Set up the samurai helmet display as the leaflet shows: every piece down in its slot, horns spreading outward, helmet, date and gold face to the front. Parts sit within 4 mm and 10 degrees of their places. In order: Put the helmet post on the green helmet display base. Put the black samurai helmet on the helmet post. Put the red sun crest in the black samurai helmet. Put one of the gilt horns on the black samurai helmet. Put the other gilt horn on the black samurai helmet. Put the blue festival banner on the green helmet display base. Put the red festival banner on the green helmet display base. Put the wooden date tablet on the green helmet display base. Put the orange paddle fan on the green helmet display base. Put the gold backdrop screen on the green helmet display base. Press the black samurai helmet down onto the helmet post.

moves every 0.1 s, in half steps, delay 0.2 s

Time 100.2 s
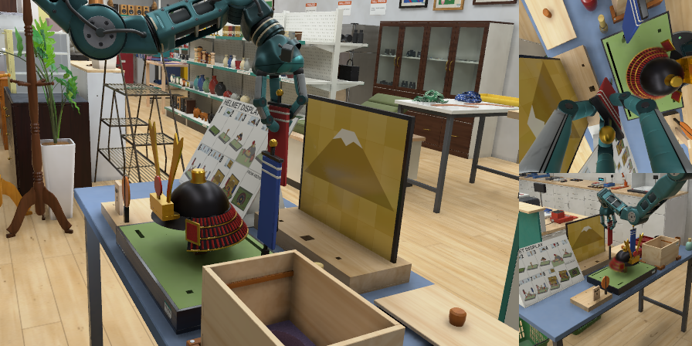C515 R511542485511598486407515534002t500493650i513508652m495503651e430505474

R487488506500502500500
R472478516500504500500
R451470536500508500500
R433472552500510502500
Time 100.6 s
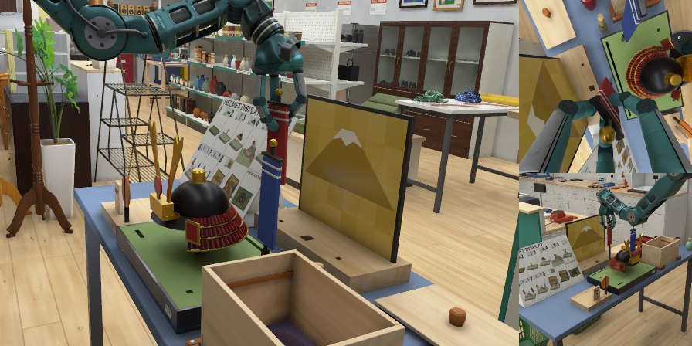C515 R510541486511598486408515535002t500493650i513508652m495503651e429505475

R415480564500512502500
R402490570499514504500
R396506571499516504500
R400516572498516502500
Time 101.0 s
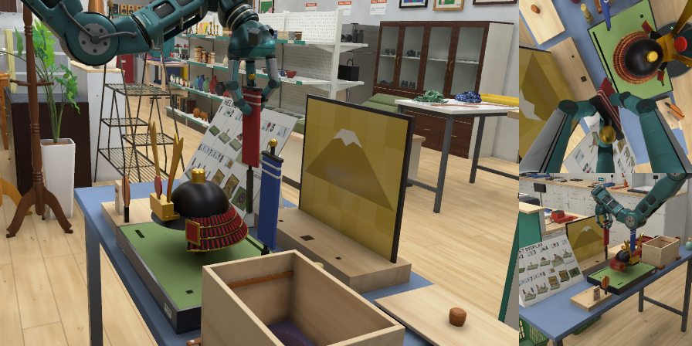C515 R495536497510598485410515542002t500493650i513508652m495503651e424507480

R411532563498514502500
R427540553499510504500
R449540536499508504500
R471530522
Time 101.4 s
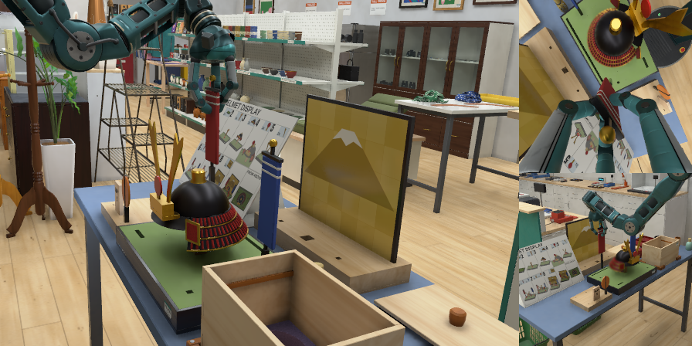C515 R476540510508598484415515551002t500493650i513508652m495503651e413511487

R487520508
R496510501
R500504500
hold
